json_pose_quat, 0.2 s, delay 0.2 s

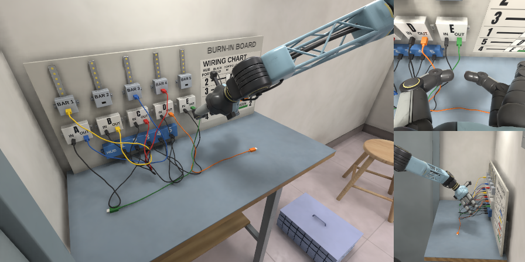R 802 176 166, 71 21 -67, 25 -97 -3, 21, tips 0 -23 158, 30 124 157, 0 20 160, -30 124 157. Camera 147 393 505, 83 -22 -51, -27 -96 -3
{"arm": {"position": [0.802, 0.176, 0.166], "rotation": [0.066, -0.908, -0.109, -0.399], "gripper": 0.021, "thumb": [0.000, -0.023, 0.158], "index": [0.030, 0.124, 0.157], "middle": [0.000, 0.020, 0.160], "ring": [-0.030, 0.124, 0.157]}}

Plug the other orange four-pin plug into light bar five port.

{"arm": {"position": [0.745, 0.161, 0.168], "rotation": [0.064, -0.909, -0.104, -0.399], "thumb": [0.000, -0.024, 0.158], "index": [0.030, 0.124, 0.158], "middle": [0.000, 0.021, 0.160]}}
